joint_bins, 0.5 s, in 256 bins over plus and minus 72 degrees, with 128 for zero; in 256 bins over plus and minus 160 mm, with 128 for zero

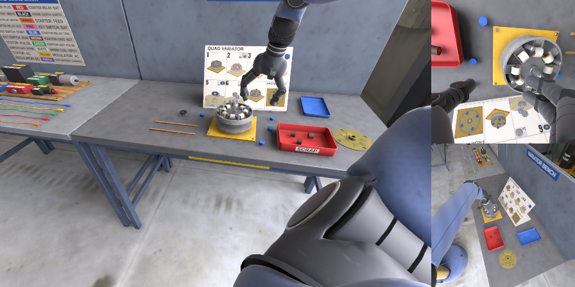R joints 18 128 -19 123 -59 21 86, 512 -661 151, 25 -6 -97, 80 58 17, 84, tips 0 -60 177, 15 47 176, -15 46 176. Torso joints 536. Base. Head -43 39. Camera 115 -66 483, 57 -53 -63, -68 -73 0

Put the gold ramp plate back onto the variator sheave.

140 133 107 127 130 132 91 76 128 142 118 128 116 118 128 116 119 128 128 128 128 128 128
